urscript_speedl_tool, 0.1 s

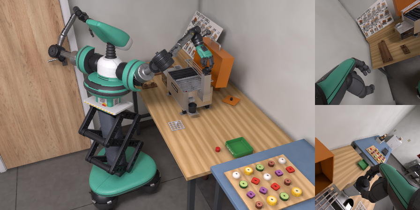R 264 884 1623, 0 100 0, 57 0 -82, 35, tips 15 22 125, 23 72 126, 6 72 125, -10 41 62, -21 39 56. L -491 863 2139, 0 100 0, -81 0 -58, 35, tips 15 -22 124, 24 -72 126, 6 -72 125, -10 -41 66, -22 -39 60. Base. Camera 1265, -2 58 81, 100 4 0

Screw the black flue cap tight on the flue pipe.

speedl(in_tool([-0.003, 0.009, 0.003, 0.01, 0.00, -1.71]), a=5) # right
rq_move(163) # right
set_thumb([0.000, 0.000, 0.000]) # right
set_index([0.000, 0.000, 0.000]) # right
set_middle([0.010, 0.006, -0.004]) # right
set_ring([0.000, 0.000, 0.000]) # right
set_little([0.000, 0.000, 0.000]) # right
speedl(in_tool([0.000, 0.000, 0.000, 0.00, 0.00, 0.00]), a=5) # left
rq_move(161) # left
set_thumb([0.000, 0.000, 0.000]) # left
set_index([0.000, 0.000, 0.000]) # left
set_middle([0.000, 0.000, 0.000]) # left
set_ring([0.000, 0.000, 0.000]) # left
set_little([0.000, 0.000, 0.000]) # left
set_base([0.000, 0.000, 0.00])
